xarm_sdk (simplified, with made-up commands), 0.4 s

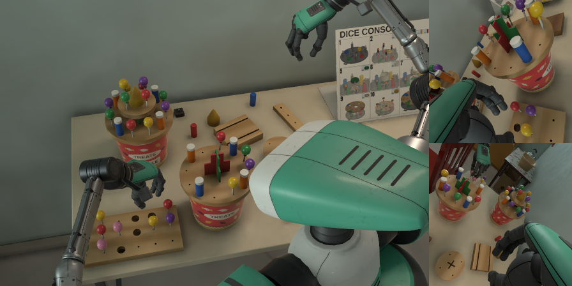R 478 -370 357, -1 0 -100, 49 87 -1, 22, tips 15 28 125, 24 65 126, 7 65 126, -10 40 66, -22 40 59. L 507 131 163, -1 -1 -100, -24 97 0, 33, tips 14 -23 124, 24 -70 125, 6 -71 125, -10 -40 66, -22 -40 59. Base. Camera -137 486 1126, 51 -45 -73, -66 -75 0
right.set_servo_cartesian([478.3, -369.9, 357.0, -179.5, -0.3, 150.4])
right.set_gripper_position(196)
right.move_thumb(15.1, 28.1, 124.6)
right.move_index(23.9, 65.0, 125.6)
right.move_middle(6.7, 65.5, 125.7)
right.move_ring(-10.0, 39.8, 66.3)
right.move_little(-21.7, 39.6, 59.1)
left.set_servo_cartesian([506.7, 130.7, 163.0, -179.8, -0.4, -166.3])
left.set_gripper_position(292)
left.move_thumb(14.4, -22.5, 124.2)
left.move_index(23.7, -70.4, 125.4)
left.move_middle(5.9, -70.6, 125.0)
left.move_ring(-10.1, -40.3, 65.8)
left.move_little(-21.7, -39.5, 59.2)
base.move(0.0, 0.0, 0.0)

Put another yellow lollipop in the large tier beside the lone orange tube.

right.set_servo_cartesian([478.5, -370.1, 357.0, -179.5, -0.3, 150.4])
right.move_middle(6.7, 65.0, 125.7)
right.move_little(-21.0, 39.7, 58.7)
left.set_servo_cartesian([506.2, 130.9, 114.2, -180.0, -0.1, -153.7])
left.set_gripper_position(287)
left.move_thumb(14.6, -23.0, 124.3)
left.move_index(23.7, -70.5, 125.3)
left.move_middle(5.9, -70.0, 125.0)
left.move_ring(-10.1, -40.4, 65.7)
left.move_little(-21.4, -39.5, 58.9)
